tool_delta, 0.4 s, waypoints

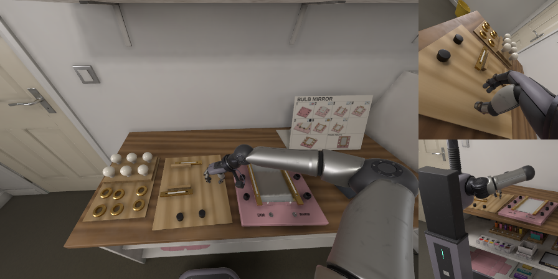R 22 533 316, 2 100 0, -98 2 22, 31, tips 13 17 105, 20 61 105, 5 61 105, -8 34 55. Base. Head -3 43. Camera 599, 0 68 73, 100 0 0

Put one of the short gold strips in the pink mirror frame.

R538592504499501562499t500500500i500501500m500499500r500500500 B500500500
